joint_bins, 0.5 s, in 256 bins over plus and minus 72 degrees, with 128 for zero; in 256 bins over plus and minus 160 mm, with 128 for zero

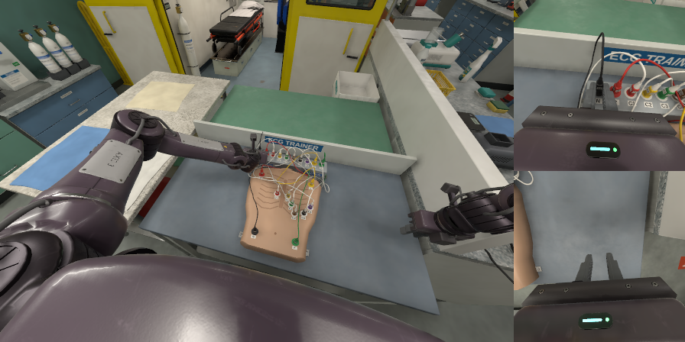R joints 105 85 -116 114 -73 -6 -63, 404 -399 183, 12 1 -99, 1 -100 0, 26. L joints 80 28 -125 77 -7 -40 -55, 692 155 100, 83 0 -56, 1 -100 0, 12. Torso joints 816. Base. Camera 124 16 718, 58 16 -80, 26 -97 0

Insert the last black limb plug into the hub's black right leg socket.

128 126 128 127 128 129 128 59 124 125 127 122 131 130 128 0 128 128 128 128
